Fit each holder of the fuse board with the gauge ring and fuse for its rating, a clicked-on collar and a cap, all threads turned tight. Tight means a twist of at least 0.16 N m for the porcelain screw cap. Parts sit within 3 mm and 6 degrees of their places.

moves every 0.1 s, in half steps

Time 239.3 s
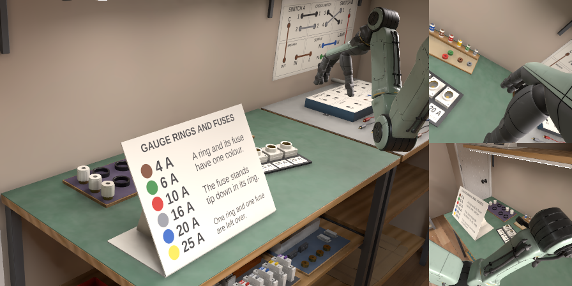C523 R604620670500600500441500581115t519487648i527625649m505626650r484626645e631628593

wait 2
Ri501500500m501500500r500488501
Ri502500500m502500500r500451492
Ri503500500m502500500r502430465
Rm502500500r503441438
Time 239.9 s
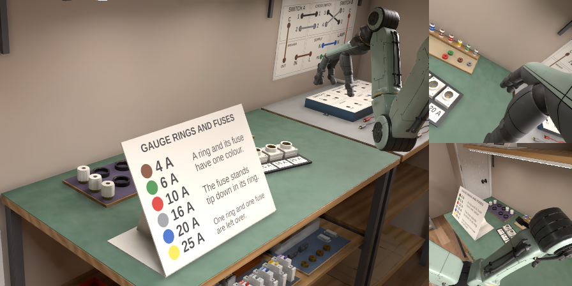C523 R604620670500600500441500581115t519487648i529625649m507626650r483575635e631628593

Rr504473445
hold
Rr500500491
hold
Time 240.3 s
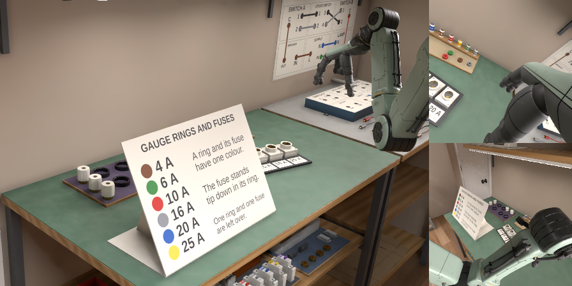C523 R604620670500600500441500581115t519487647i530625649m508626650r487548580e631628593

hold
Re501496495
R500502500e501492490
Re502488485
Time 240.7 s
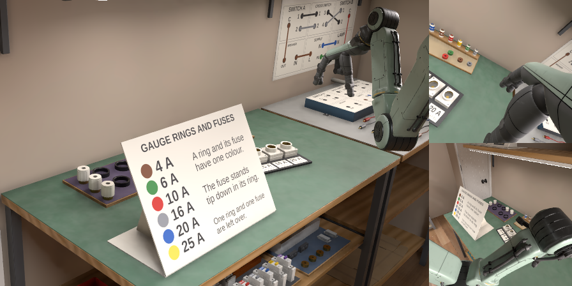C523 R604620670500600500441500581115t519487647i530625649m508626650r487548580e631627592

Re502486480
Re501482478
Re502478476
Re502476473
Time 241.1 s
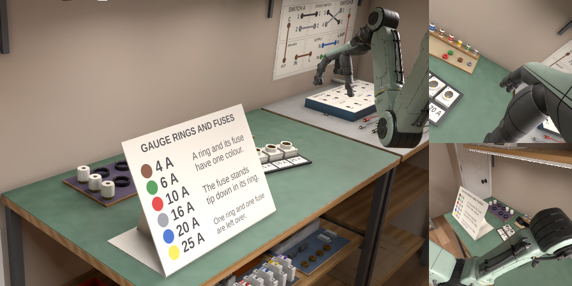C523 R604620670500600500441500581115t519487647i530625649m508626650r487548580e632623588

Re502474473
Re502472473
Re502470473
Re502470473
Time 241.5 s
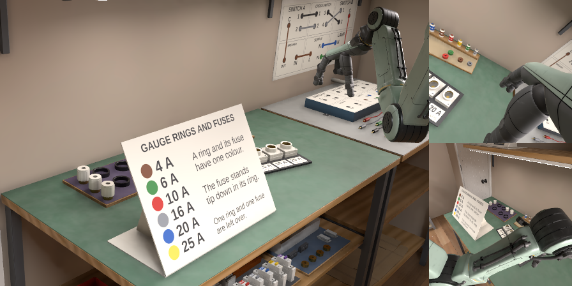C523 R604620670500600500441500581115t519487647i530625649m508626650r487548580e632617582

Re503470475
Re502470476
Re502472480
Re501476483
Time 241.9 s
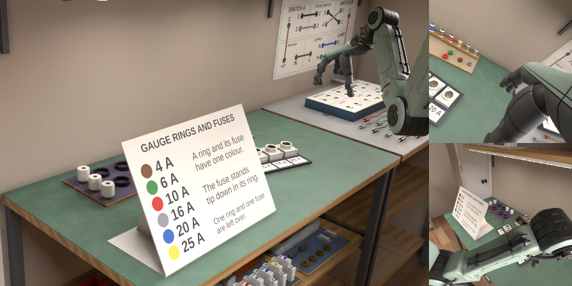C523 R604620670500600500441500581115t519487647i530625649m508626650r487548580e633610577

R500498500e501480486
Re501484490
hold
hold
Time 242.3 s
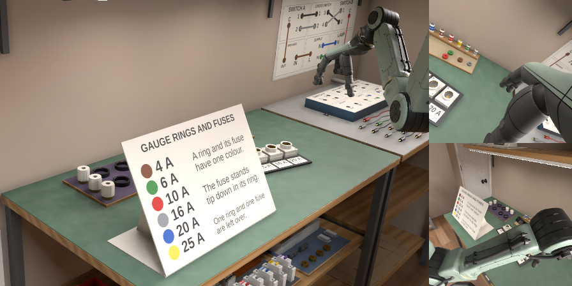C523 R604620670500600500441500581115t519487647i530625649m508626650r487548580e633606575

hold
hold
B499500501
B493500508
B480500520
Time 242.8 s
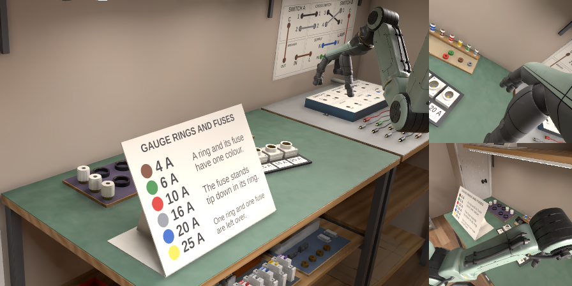C523 R603620669500600500441500580115t519487647i530625649m508626650r487548580e633607574

B467499534
R503494489 B457498545
B452498550
B451498549
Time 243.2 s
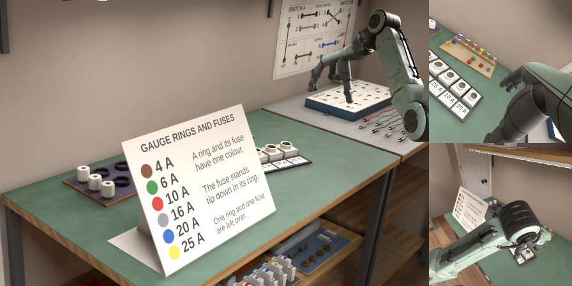C523 R597620648500600500431500572115t519487647i530625649m508626650r487548580e639607558

B454498547
B462498540
B473499528
B486500513
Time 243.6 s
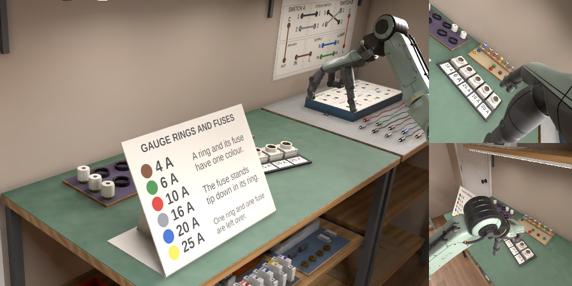C523 R594619627500600500422500563115t519487647i530625649m508626650r487548580e646607543

R497502505
hold
hold
hold
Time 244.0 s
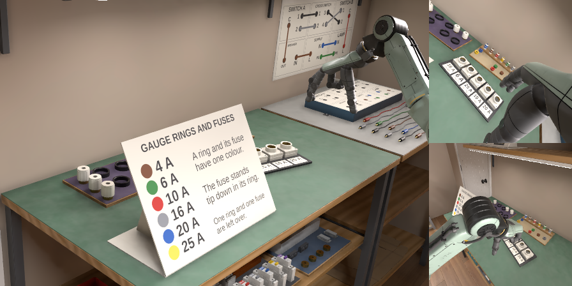C523 R593620627500600500422500563115t519487647i530625649m508626650r487548580e646607543

hold
R488494487t500502501i500495501m500498500
R469490480t500505501i500492501m500494500
R448486465500502500500t500508501i500490500m500491500
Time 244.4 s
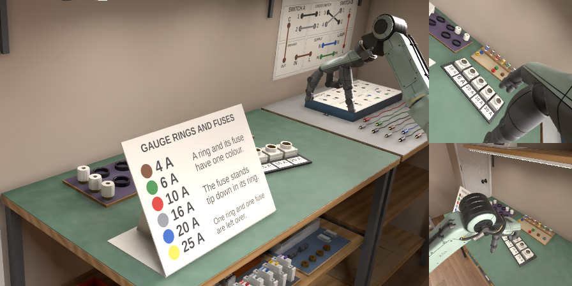C523 R591618625500600500422500563114t520489648i530620650m508623650r487548580e645607542

R432480451t500511501i500490500m500490500
R423476443500502500500t500510501i500490500m500490500
R420474439500504500500i500490500m500490500
R421476441t500504499i500490500m500489500
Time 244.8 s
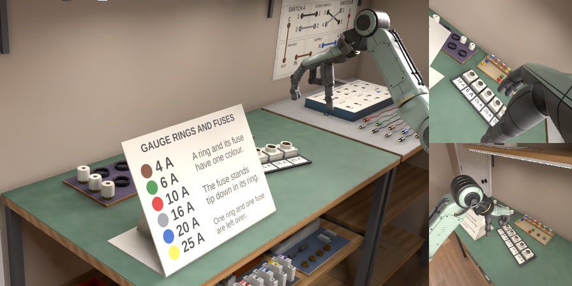C523 R574614612500600500424500565087t520502651i530606650m508610650r487548580e640607539

R420478444500502500500t500502498i500490500m500489500
R420478444500504500500t500506499i500489500m500489500
R419476442t500508499i500489500m500489500
R419478442499502502500t500510500i500489500m500489500
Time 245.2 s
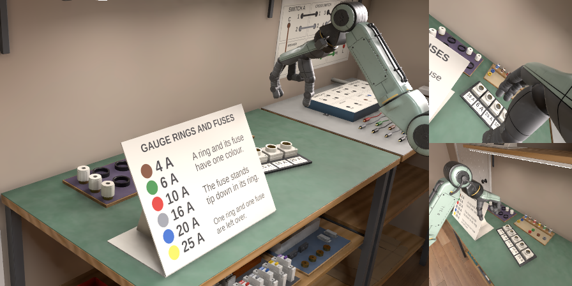C523 R556609600501600501425500567068t520508649i530593650m508596650r487548580e631605538

R423480443499504502500t500511500i500495500m500489500
R437484455t500511500i500496500m500495500
R453488468t500511500m500497500
R467492478500502500500t500502500i500497500m500498500
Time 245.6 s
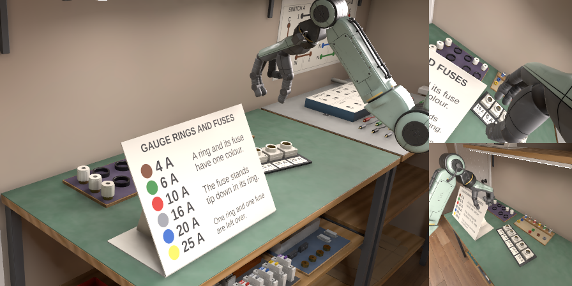C523 R542605589500600500427500568046t520521649i530586650m508587650r487548580e623603536

R471494479t501516497i500490498m500490497r500500497
R455490467t500501500i501500500m500499500r499500500
R437488455501502502500t500502500r500500501
R425488447500504500500t499497501
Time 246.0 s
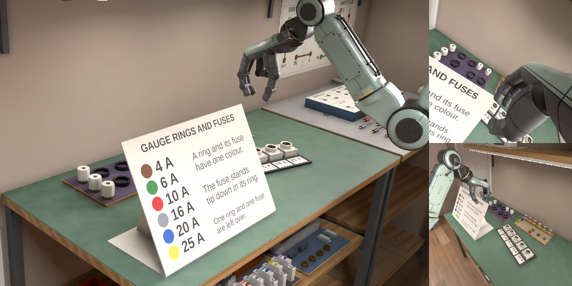C523 R534603584500600500428500569035t520528648i531582650m508582649r486548579e616600534

R419488442500504500500i500502500
R417490441500504500500m500501500
R419494440501504502500
R419498442501504502500
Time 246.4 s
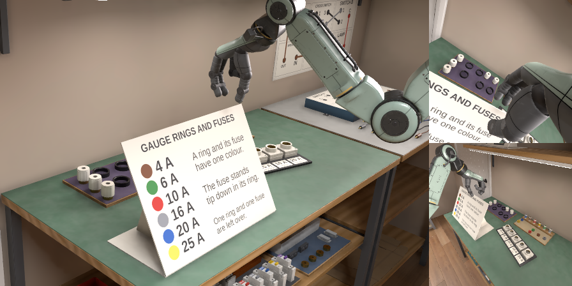C523 R516601571501600501430500572040t519526648i531585650m508585650r487548580e604595530

R419500442501504502500
R419504442499504502500
R424506445
R443506460500502500500
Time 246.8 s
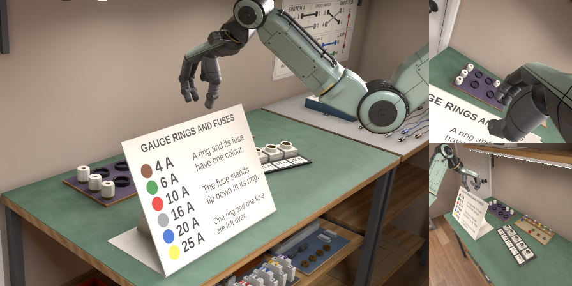C523 R496602556500600500433500574040t519527648i531585650m508586650r487548580e593588524

R464504475
R484502488
hold
hold
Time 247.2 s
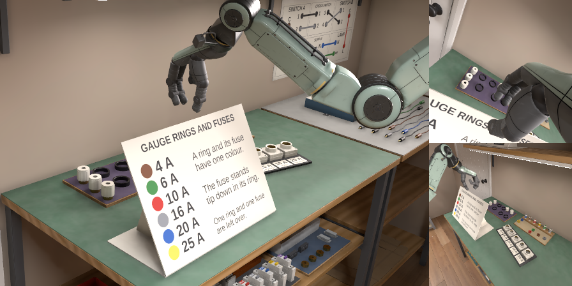C523 R491603552501600500433500574040t519527648i531585650m508586650r487548580e589585523

hold
hold
hold
R497514505491500492500
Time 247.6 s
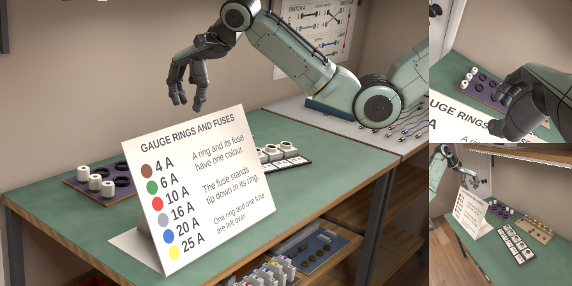C523 R491603553500600500433500574040t519527648i531585650m508586650r487548580e590585523

R493528510481500485500
R491538513476500480500
R494544510476500480500
R504542501484500486500
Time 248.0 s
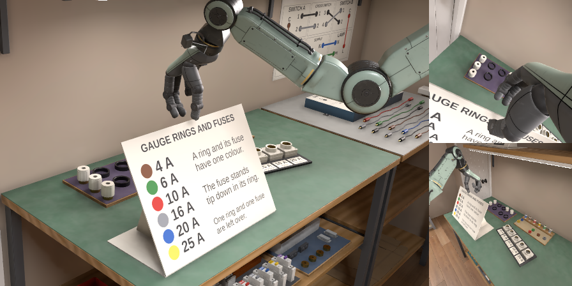C523 R490611554515598484435522572040t519527648i531585650m508586650r487548580e584578528

R512538492494500493500
R516532489
R514526490
R507516494
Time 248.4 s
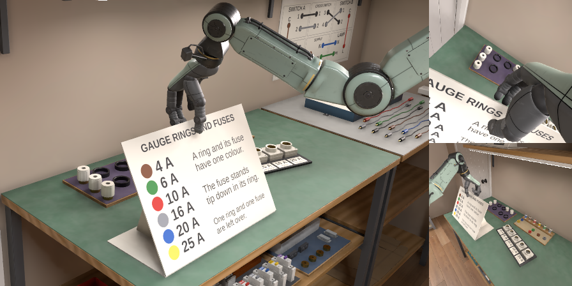C523 R493618552518597481435526572040t519527648i531585650m508586650r487548580e586581528

hold
hold
hold
Rt500502500i500498500m500498500
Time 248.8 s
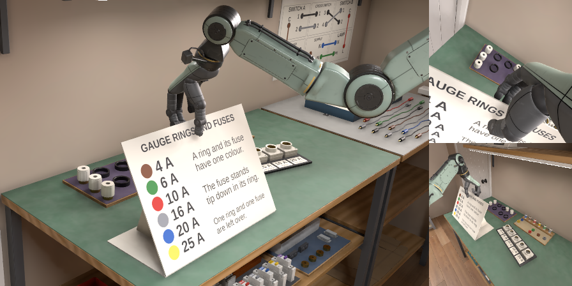C523 R493619552517597481435526572040t519527648i531585650m508586650r487548580e586581528

Rt500505500i500495500m500495500
hold
Rt500504500i500495500m500495500
Rt500503500i500495500m500495500
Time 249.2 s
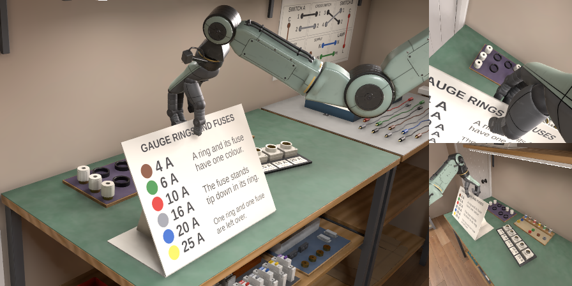C523 R493619552517597481435526572030t520531648i531580650m508580650r487548580e586581528

Rt500503500i500495500m500495500
Rt500504500i500495500m500495500
Rt500504500i500495500m500495500
Rt500504500i500495500m500495500
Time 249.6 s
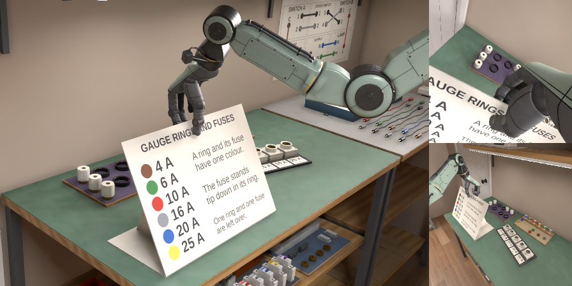C523 R493619552517597481435525572019t520535649i531574650m508574650r487548580e586581528

Rt500504500i500495500m500495500
Rt500504500i500495500m500495500
Rt500504500i500495500m500495500
Rt500504500i500494500m500495500
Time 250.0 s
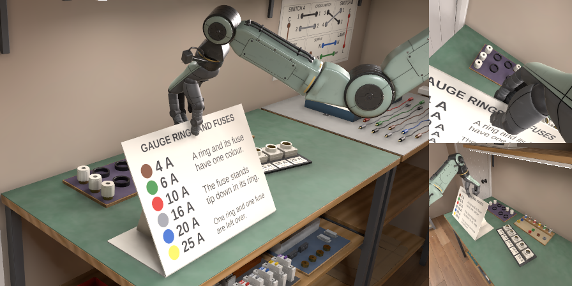C523 R493619552517597481435525572008t520540649i531568650m508568650r487548580e586581528

Rt499504500i500494500m500498500
Rt499504500m500500499
Rt500504500
Rt500505500
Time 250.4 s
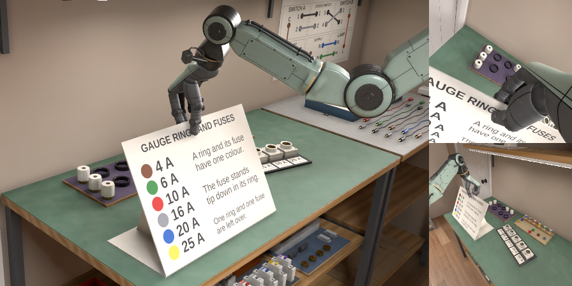C523 R493619552517597481435526572002t519544649i531563651m508567650r487548580e586581528

Rt501512496i498492497m500493497r500500498
Rt503524490i496485494m499486494r500500496
Rt505534483i494480491m498481491
Rm498483491r500500496
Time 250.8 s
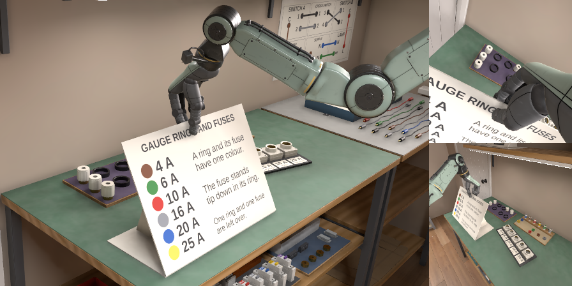C523 R493619552517597481435526572000t519547648i533561650m506565649r487549577e586581528

Rt505535483m501483491r500500497
Rr500500497
Ri490483492r500500497
hold
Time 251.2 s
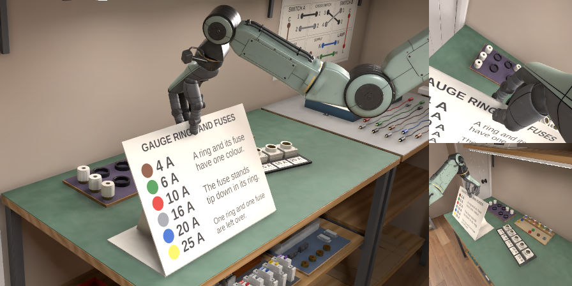C523 R493619552517597481435526572000t518546648i535560650m502564649r487549573e586581528

Ri490482491m504483490r500501497
hold
R502498499i491480490r500501497
Rm499484491r500501498
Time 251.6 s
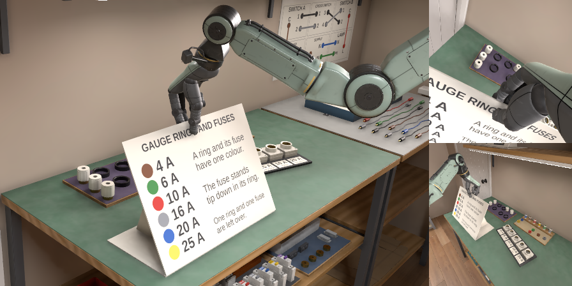C523 R493619552518597481435526572000t518547648i533561650m508564649r487550570e586581528

hold
R502498499t509534484m501483491r500502499
R509494495i497480491m505482490
R515490487
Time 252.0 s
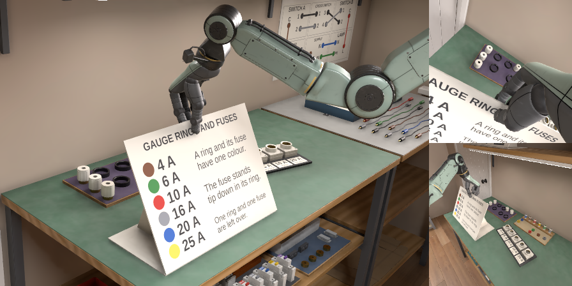C523 R494618551517597481435526572000t515547648i528561650m502564649r487552568e587582528

R525484478
R533480470m501484491
R536480467
R535476469
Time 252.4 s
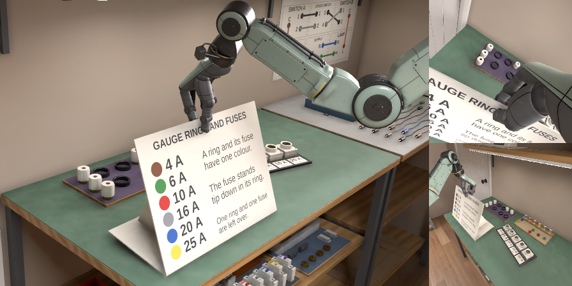C523 R500614545517597482435525572000t517547648i528561650m511563649r487552568e591586525

R527468478t508535483i497480490m495487493
R515460481499498498500
R498464470499488498500m497485492
R479474454499476498500
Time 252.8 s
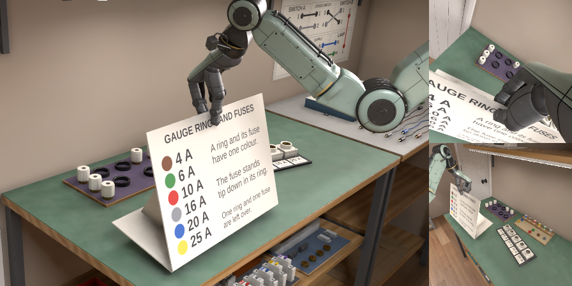C523 R504607540518597482432525569000t517547648i529560650m508564649r487552568e591587522

R469486442498468499500
R467496436498464501500
R472498444500468500500
R479498454500474500500
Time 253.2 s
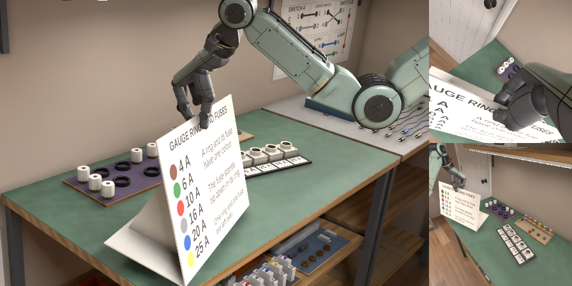C523 R497606527522597487418526550000t518546648i530560650m511564649r487552568e587583518

R485498469498482501500
R490496478498488501500t509535483i496482491
R490496480498488501500
R489498476499486502500m495484491
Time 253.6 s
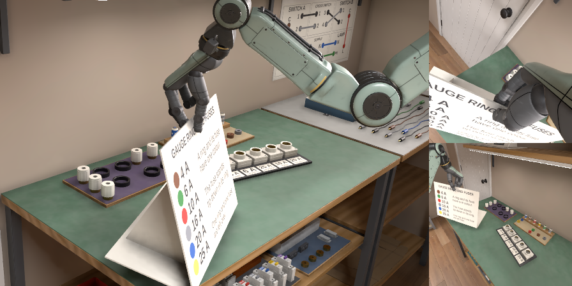C523 R494606521524597489412526540000t518547648i529560650m511564649r487552568e585582516

R482498466500480500500
R476498451500472500500
R470498440500468500500
R470500438500466500500
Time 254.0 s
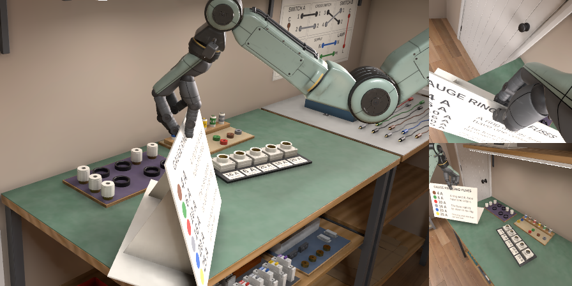C523 R489606511525597495406526522000t518547648i529560650m510564649r487552568e582578513

R476512446498472501500t510535483
R481526464499480502500
R476532482499488502500
R469530494
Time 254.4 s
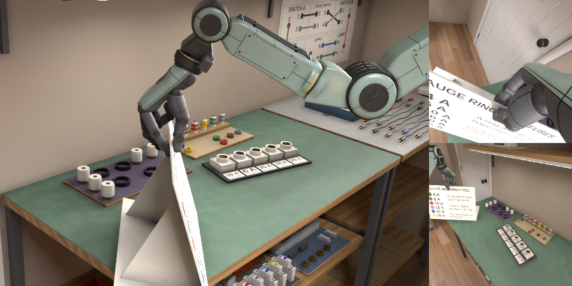C523 R483611502526597499404526505000t518547648i529560650m510564649r487552568e579575510

R460524499
R456520498
R458520497
R464518498t511535483i496481491m496483490
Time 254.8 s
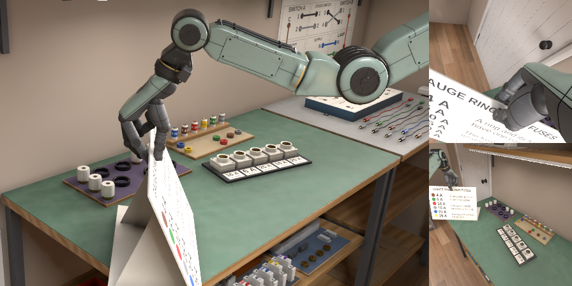C523 R474616501526597498404526505000t518547648i529561650m510564649r487552568e573567510

R475516499
R483512499
R492508500
hold
